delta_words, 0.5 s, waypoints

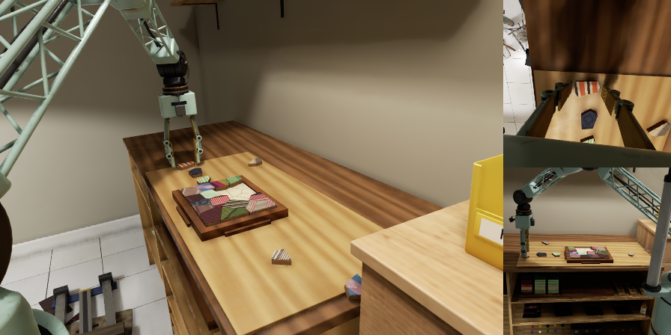R -275 386 1242, 0 100 -1, 94 0 34, 79. Base. Camera 1230, -2 33 94, 100 7 0

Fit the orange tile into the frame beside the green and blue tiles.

R down 3 tipaway 0 close 52
